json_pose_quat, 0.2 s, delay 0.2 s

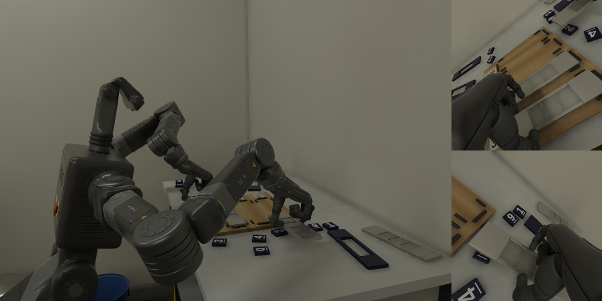R 471 -423 48, 1 0 -100, 99 -16 1, 27, tips 17 18 107, 16 77 108, 6 44 66, -10 40 59, -22 40 53. L 350 -135 49, -1 -9 -100, -97 24 -1, 38, tips 15 -10 113, 15 -83 114, 6 -44 74, -10 -40 66, -22 -40 58. Base. Camera -47 -1084 404, 45 87 -19, 89 -46 -3
{"right": {"position": [0.471, -0.423, 0.048], "rotation": [0.001, 0.760, 0.649, 0.003], "gripper": 0.027, "thumb": [0.017, 0.018, 0.107], "index": [0.016, 0.077, 0.108], "middle": [0.006, 0.044, 0.066], "ring": [-0.010, 0.040, 0.059], "little": [-0.022, 0.040, 0.053]}, "left": {"position": [0.350, -0.135, 0.049], "rotation": [0.032, 0.618, -0.785, 0.029], "gripper": 0.038, "thumb": [0.015, -0.010, 0.113], "index": [0.015, -0.083, 0.114], "middle": [0.006, -0.044, 0.074], "ring": [-0.010, -0.040, 0.066], "little": [-0.022, -0.040, 0.058]}, "base": [0.000, 0.000, 0.000]}

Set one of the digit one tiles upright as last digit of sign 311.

{"right": {"position": [0.481, -0.294, 0.049], "rotation": [0.001, 0.767, 0.642, 0.002], "gripper": 0.013, "thumb": [0.017, 0.029, 0.104], "index": [0.018, 0.065, 0.104], "middle": [0.006, 0.045, 0.063], "ring": [-0.010, 0.041, 0.057], "little": [-0.022, 0.041, 0.051]}, "left": {"position": [0.370, -0.033, 0.048], "rotation": [0.014, 0.587, -0.810, 0.011], "thumb": [0.015, -0.011, 0.113], "ring": [-0.010, -0.040, 0.065], "little": [-0.021, -0.039, 0.059]}}
